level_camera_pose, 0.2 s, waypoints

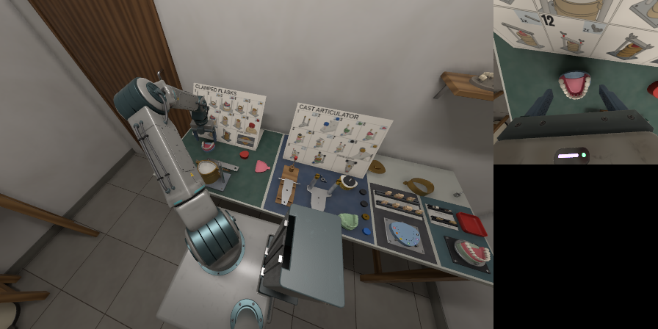R -228 663 668, 0 100 -1, 99 -1 -11, 91. Base. Head -74 54. Camera 733, 0 80 59, 100 0 0
R443666417500600499599499489091 B500500500 E500500

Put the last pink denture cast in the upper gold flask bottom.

R443667417500600500599500488091
